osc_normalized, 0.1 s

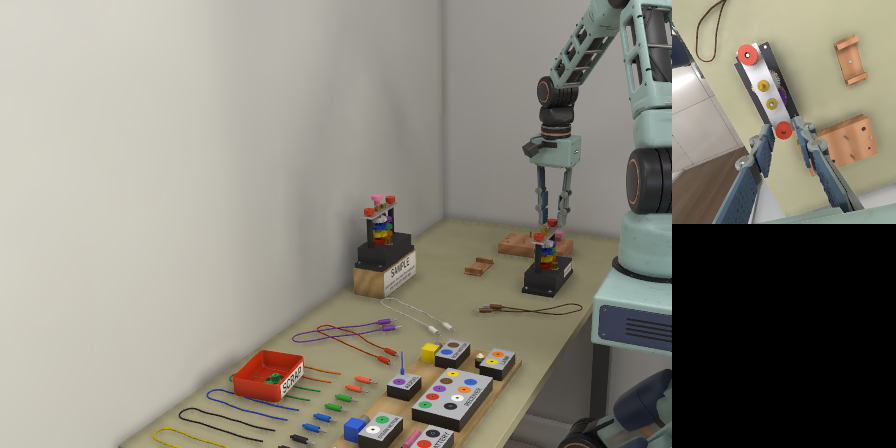R 313 -386 807, 0 -1 -100, 99 -16 1, 31. Base. Camera -141 1310 1358, 49 -82 -31, -86 -50 -5

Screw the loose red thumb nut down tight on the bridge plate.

[-0.003, -0.001, -0.002, -0.006, 0.006, 0.321, 0.63, 0.000, 0.000, 0.000]
